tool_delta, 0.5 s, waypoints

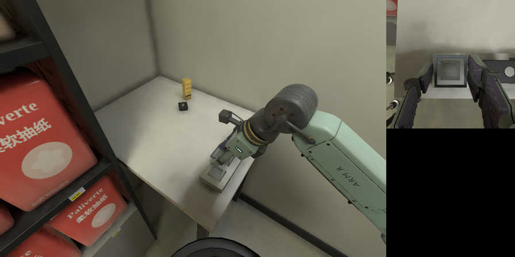R 81 409 305, -36 90 26, 58 0 81, 52. Base. Head 18 45. Camera 531, 0 70 71, 100 0 0

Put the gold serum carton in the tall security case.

R542523473499500502500 E500500
